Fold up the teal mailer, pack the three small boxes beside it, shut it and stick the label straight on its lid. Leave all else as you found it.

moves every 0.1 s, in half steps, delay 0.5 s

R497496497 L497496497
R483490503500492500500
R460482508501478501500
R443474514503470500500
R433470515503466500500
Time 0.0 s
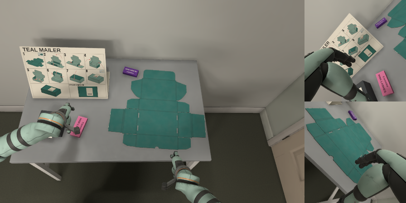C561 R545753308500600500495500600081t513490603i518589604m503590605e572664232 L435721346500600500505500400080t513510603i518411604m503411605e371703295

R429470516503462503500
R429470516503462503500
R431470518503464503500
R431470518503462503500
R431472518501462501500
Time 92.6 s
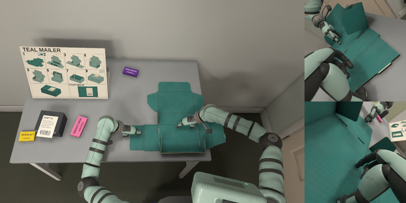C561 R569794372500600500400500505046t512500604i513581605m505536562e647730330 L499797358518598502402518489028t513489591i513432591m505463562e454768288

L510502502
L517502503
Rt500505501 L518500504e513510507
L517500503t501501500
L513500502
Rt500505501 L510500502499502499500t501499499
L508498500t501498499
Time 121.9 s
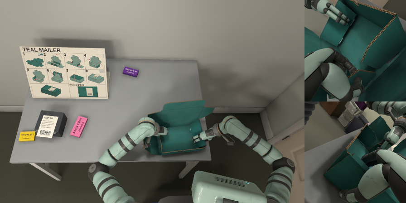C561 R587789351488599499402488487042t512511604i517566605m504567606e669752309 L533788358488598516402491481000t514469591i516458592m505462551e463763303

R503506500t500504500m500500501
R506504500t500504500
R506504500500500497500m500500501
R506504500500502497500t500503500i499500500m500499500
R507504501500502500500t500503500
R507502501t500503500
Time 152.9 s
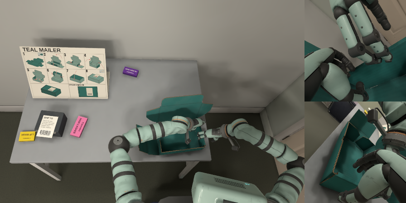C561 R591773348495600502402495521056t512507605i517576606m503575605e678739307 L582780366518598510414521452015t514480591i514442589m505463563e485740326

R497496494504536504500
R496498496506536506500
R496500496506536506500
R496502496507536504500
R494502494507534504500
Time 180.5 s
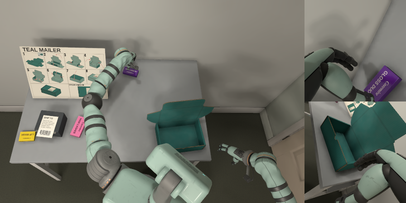C561 R608759323494600506433492574070t512498604i517581605m503581605e652730237 L491775461492600503469501405061t513497604i518424605m503423605e451733372

L499518496
L499536496
L497550497
L497556497
L499546496
L499532496
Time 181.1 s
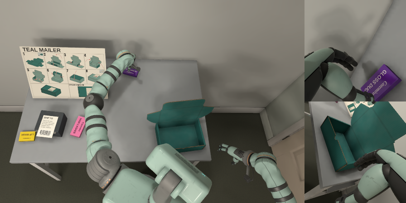C561 R608759323494600506433492574070t512498604i517581605m503581605e652730237 L491778461492600503474501403061t513497604i518424605m503423605e453735372

L500516497
hold
hold
hold
hold
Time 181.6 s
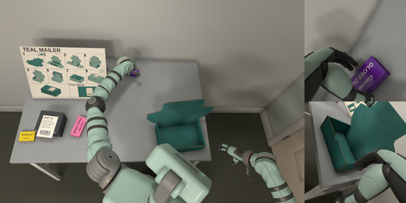C561 R608759323494600506433492574070t512498604i517581605m503581605e652730237 L491791461492600503474501403061t513497604i518424605m503423605e454741371

Lt500496500i500504500m500503500
L499496496t500494500i500506500m500505500
Lt500494500i500506500
Lt500494500i500506500m500505500
Lt500495500i500506500m500505500
Lt500495500i500505500m500505500
Lt500496500i500505500m500505500
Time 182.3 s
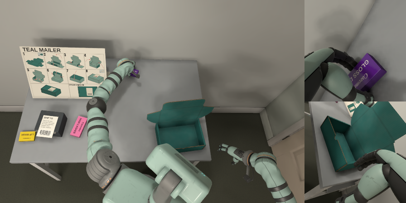C561 R608759323494600506433492574070t512498604i517581605m503581605e652730237 L491794461492600503474501403058t513496604i518425605m503425605e455742371

Lt500501500i500499500m500505500
Li500499500m500505500
Lt500496500i500502500m500500499
Lt500490499i500505499m500500499
Lt500489499i500506499m500501499
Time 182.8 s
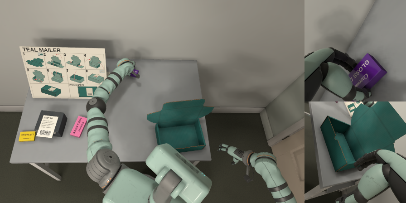C561 R608759323494600506433492574070t512498604i517581605m503581605e652730237 L491794461492600503474501403043t513489604i518433605m503432605e455742371

Lm500503499
Li500506500m500504500
hold
hold
R520496489 L500474494500508500500
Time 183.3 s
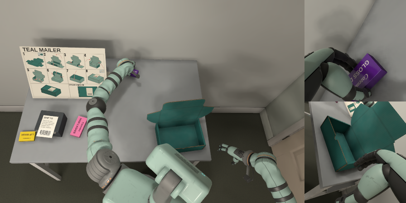C561 R608759323494600506433492574070t512498604i517581605m503581605e652730237 L491794461492600503474501403041t513488604i518434605m503434605e455742371

R543494481 L500450492500516500500
R561494471 L503434477500524500500
R574494464 L505430462500532500500
R582492461 L506440441500536500500
R581492463 L506456424500536500500e434476475
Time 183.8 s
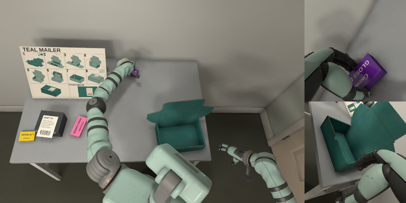C561 R609759323494600506433492574070t512498604i517581605m503581605e652730237 L491793461492600503473501404041t513488604i518435605m503434606e455742371

R574494467 L509468412499534499500
R564494471 L511476403499534499500
R550494477 L511478400497536500500
R536496482 L512478401496536499500
R518498490 L512478401497536500500
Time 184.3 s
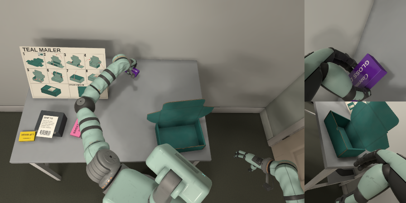C561 R628758314494600506433491574070t512498604i517581605m503581605e650724225 L492777451492600506448501415041t513488604i518435605m503434606e443736368

R504496496 L511478400499536499500
L510478407499534499500
L509480415497532500500
L508484428497526500500
L506488443496520499500
